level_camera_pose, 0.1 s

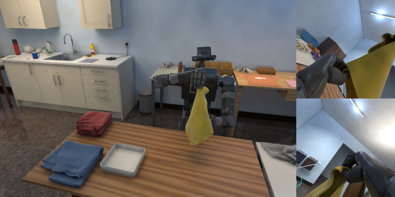R 269 391 959, -25 51 -82, -15 -86 -49, 0, tips 17 45 121, 22 60 125, 4 57 124, -12 54 122, -27 57 109. L 323 607 957, -45 -12 -88, -86 34 39, 0, tips 16 -42 123, 20 -57 124, 4 -48 126, -13 -48 122, -27 -50 110. Base. Camera 843, -1 42 91, 100 2 0
R567598490475551418485414451000t500500500i500500500m500500500r500500500l500500500 L581652489455488412414534539000t500500500i500500500m500500500r500500500l500500500 B500500500

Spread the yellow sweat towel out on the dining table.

R563600491486553416491415448000t501514494i499486495m501496498r500501500 L585651489451492413419541542001t502480491i500511496m501508496l500501500
